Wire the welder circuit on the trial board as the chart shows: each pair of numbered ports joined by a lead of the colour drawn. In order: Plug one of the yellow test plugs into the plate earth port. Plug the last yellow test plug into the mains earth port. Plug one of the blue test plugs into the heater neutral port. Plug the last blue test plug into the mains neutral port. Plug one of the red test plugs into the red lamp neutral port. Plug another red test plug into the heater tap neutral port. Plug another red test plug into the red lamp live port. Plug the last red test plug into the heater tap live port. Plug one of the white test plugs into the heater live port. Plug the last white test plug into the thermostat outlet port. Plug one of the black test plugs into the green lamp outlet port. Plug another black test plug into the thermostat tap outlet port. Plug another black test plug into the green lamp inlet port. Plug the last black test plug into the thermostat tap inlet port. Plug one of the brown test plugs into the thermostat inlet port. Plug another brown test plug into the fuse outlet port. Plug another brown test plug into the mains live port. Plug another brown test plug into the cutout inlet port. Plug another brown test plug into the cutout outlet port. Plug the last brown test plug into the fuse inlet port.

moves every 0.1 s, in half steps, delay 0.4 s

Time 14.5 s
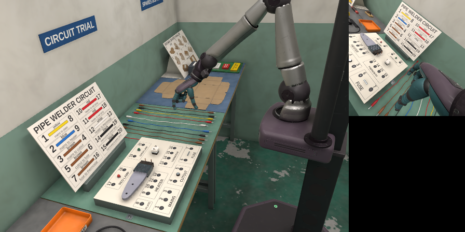C531 R500651533497599487400496495050t515500626i515587622m506544575r490540566l479539560e588540522

R482504483520460519500t501511484i501493500
R482504483520460519500t501510489i501495500
R482502483522460520500t501509495i501496500
R482502483522460520500t501511499i500497500
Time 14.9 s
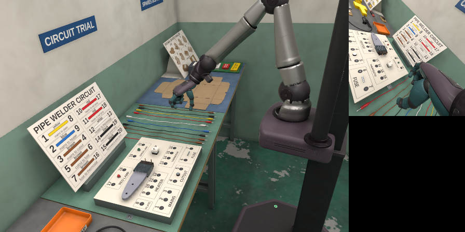C531 R496652530488599498405488471036t516508621i516573608m506544575r490540566l479539560e588542528

R482504483522458520500t500503499i500498499
R481504485520458519500t500507498i501490496m500500497r500500498l500501498
R481504485520460519500t500501500i500499500m500500499r499500500l500501500
R481504485520460519500t501502500m500500501r500500501l500500501
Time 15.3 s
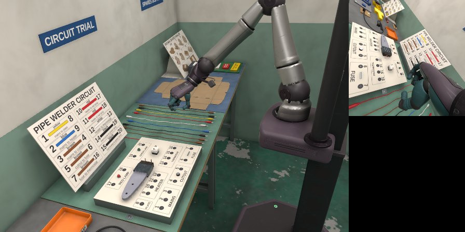C531 R492652528477597506416483449018t517522607i518566608m506543574r490540566l479539560e587545535

R481504485522460520500t501501500i500501501m500500501r500500501l500500501e486520530
R483506485522460520500i500502500m500500501e485520527
R481504485522460520500t500501500
R483506485520460519500
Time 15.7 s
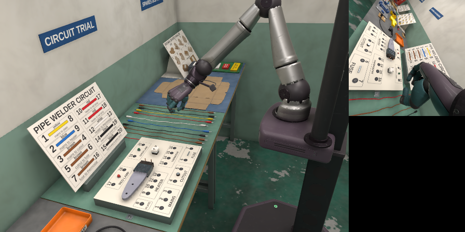C531 R488653525464593510433482428010t517528606i518561607m506543573r490540565l479540559e586548541

R481504487520460519500
R481506487520458519500
R481504485522458520500e484528531
R483506485522460520500e488534540
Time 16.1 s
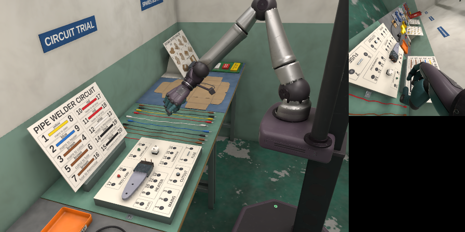C531 R484654523452587512453486413010t518529606i518564607m506543574r490540566l479539560e583551545

R486504488518466517500e494536542
R487502493513474514500e497532536
R493500496508484508500e498522524
hold
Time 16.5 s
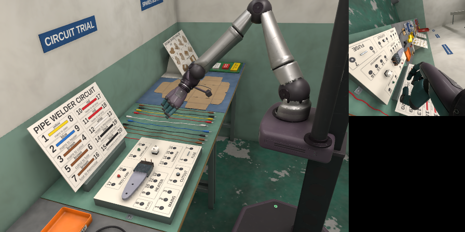C531 R480655520440579509476493403010t518529606i518565607m506543574r490540566l479539560e581556550

hold
hold
hold
R508500502498502491500
